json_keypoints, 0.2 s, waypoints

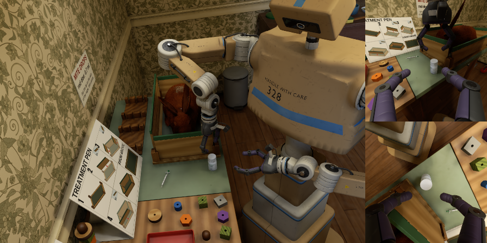R 267 -235 132, 1 0 -100, 95 30 1, 54, tips 0 -36 135, 0 36 135. L 249 -79 149, 34 -90 -26, -94 -35 0, 67, tips 0 42 146, 0 -41 146. Base. Camera 845 469 984, -43 -67 -61, -78 62 -12
{"right": {"points": [265.4, -235.2, 252.0, 231.2, -246.2, 131.6, 302.3, -224.0, 132.4], "thumb": [0.0, -35.6, 134.5], "index": [0.0, 35.5, 135.1]}, "left": {"points": [208.1, 29.2, 181.0, 208.2, -94.4, 149.2, 289.4, -64.0, 149.3], "thumb": [0.0, 41.8, 146.4], "index": [0.0, -41.5, 146.4]}, "base": [0.0, 0.0, 0.000]}

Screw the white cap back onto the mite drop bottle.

{"right": {"points": [266.8, -234.9, 355.0, 237.2, -258.2, 235.0, 296.0, -211.8, 234.9], "thumb": [0.0, -36.1, 133.7], "index": [0.0, 35.6, 134.8]}, "left": {"points": [207.0, 29.1, 181.8, 208.7, -94.5, 150.2, 289.3, -63.1, 150.2], "thumb": [0.0, 41.8, 146.5], "index": [0.0, -41.8, 146.4]}}
